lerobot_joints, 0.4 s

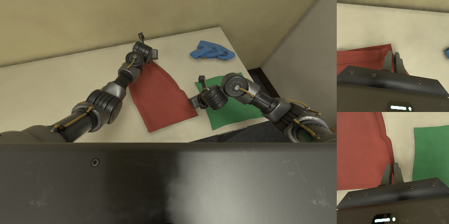R joints 35 30 -58 111 -69 -60 106, 470 -130 224, 44 21 -87, 46 -89 2, 8. L joints 40 -3 -26 53 1 -52 26, 758 106 233, 65 -5 -76, -3 -100 4, 8. Torso joints 825. Base. Head 0 66. Camera 110 -1 877, 41 0 -91, 0 -100 0
{"right_j1.pos": 35.0, "right_j2.pos": 29.7, "right_j3.pos": -57.7, "right_j4.pos": 111.5, "right_j5.pos": -69.5, "right_j6.pos": -59.6, "right_j7.pos": 106.4, "right_grip.pos": 7, "left_j1.pos": 40.0, "left_j2.pos": -3.1, "left_j3.pos": -25.9, "left_j4.pos": 52.6, "left_j5.pos": 0.5, "left_j6.pos": -52.4, "left_j7.pos": 25.8, "left_grip.pos": 7, "t1.pos": 825.3, "forward.pos": 0.0, "left.pos": 0.0, "turn_left.pos": 0.0, "pan.pos": 0.0, "tilt.pos": 66.0}

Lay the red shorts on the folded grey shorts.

{"right_j1.pos": 44.4, "right_j2.pos": 27.5, "right_j3.pos": -65.2, "right_j4.pos": 107.5, "right_j5.pos": -73.7, "right_j6.pos": -53.9, "right_j7.pos": 107.2, "right_grip.pos": 16, "left_j1.pos": 35.0, "left_j2.pos": -2.4, "left_j3.pos": -23.0, "left_j4.pos": 64.7, "left_j5.pos": 5.2, "left_j6.pos": -63.8, "left_j7.pos": 29.9, "left_grip.pos": 18, "t1.pos": 824.3, "forward.pos": 0.0, "left.pos": 0.0, "turn_left.pos": 0.0, "pan.pos": 0.1, "tilt.pos": 65.9}
